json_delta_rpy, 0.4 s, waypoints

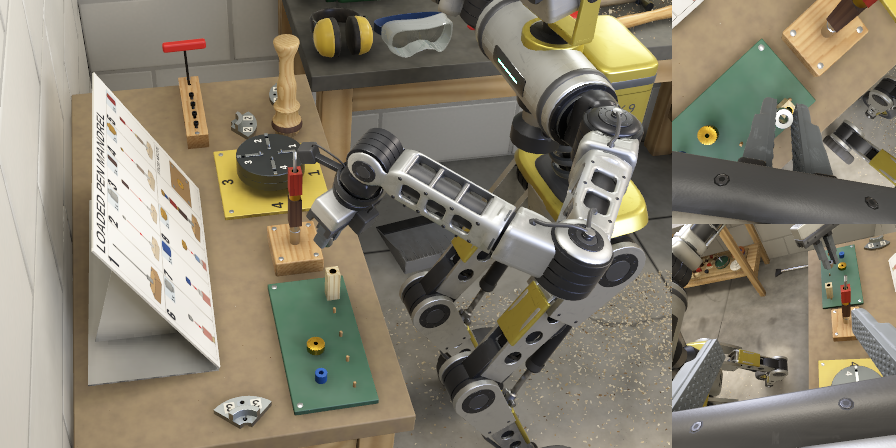R 419 -126 391, -14 83 -54, 99 9 -11, 110. L 484 202 148, 20 -33 -92, -87 -50 0, 15. Base. Camera 819 1247 1146, -24 -71 -66, -96 29 3

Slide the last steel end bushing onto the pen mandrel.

{"right": {"position": {"x": 0.0, "y": 0.0, "z": 0.1}}, "left": {"position": {"x": 7.3, "y": -47.7, "z": 61.6}, "rotation": {"roll": -0.3, "pitch": -0.1, "yaw": 28.0}, "grip": 0.00}, "base": {"forward": -0.2, "left": -0.1, "turn_left": 0.0}}
